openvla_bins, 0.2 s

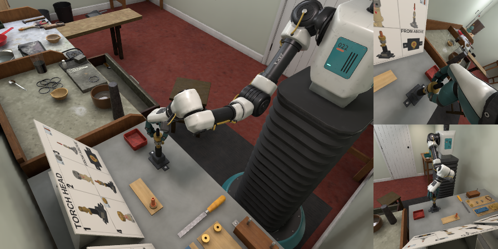R -105 40 893, -5 70 71, -87 -38 31, 28, tips 16 26 124, 24 69 125, 6 68 125, -10 40 59, -21 40 54. Base. Camera 828, 6 -70 -71

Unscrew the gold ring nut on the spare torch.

128 128 128 133 74 73 34 128 130 127 128 127 128 128 128 128 128 128 127 128 129 127 128 128 128
